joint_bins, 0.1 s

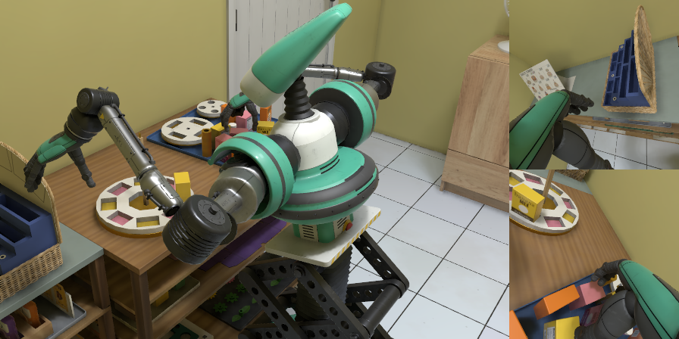R joints 76 88 -59 128 91 -57 2, 455 -245 900, 0 0 -100, 78 63 0, 75, tips 15 2 124, 24 92 125, 7 92 125, -10 40 66, -22 39 60. L joints 81 117 -35 121 91 -88 45, 359 490 1087, -1 0 -100, -81 -59 1, 96, tips 15 12 123, 21 -106 124, 4 -106 125, -13 -107 122, -28 -104 102. Torso joints 164. Base. Camera -585 1079 1753, 51 -69 -52, -80 -60 2

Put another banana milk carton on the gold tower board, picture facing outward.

126 137 127 120 139 132 113 199 128 128 128 128 128 128 128 128 128 128 128 128 128 128 128 128 128 128 128 128 128 128 255 128 128 128 128 128 128 128 128 128 128 128 128 128 128 128 128 128 128 128
